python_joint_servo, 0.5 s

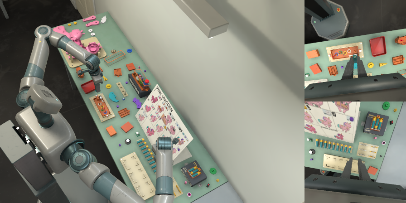R joints 103 86 -91 131 -81 98 -123, 390 -449 968, 0 0 -100, -20 -98 0, 22. L joints 106 49 -105 128 97 -82 62, 475 221 933, 0 0 -100, 26 97 0, 13. Torso joints 646. Base. Camera -102 -816 2421, 42 40 -81, 72 -69 4
right.servo_j([1.791, 1.498, -1.584, 2.285, -1.420, 1.714, -2.143])
right.gripper.move(0.022)
left.servo_j([1.853, 0.847, -1.827, 2.233, 1.686, -1.426, 1.090])
left.gripper.move(0.013)
torso.move(0.646)
base.move(0.000, 0.000, 0.000)

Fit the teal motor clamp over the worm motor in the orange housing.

left.servo_j([1.735, 0.855, -1.875, 2.253, 1.521, -1.357, 1.125])
left.gripper.move(0.000)
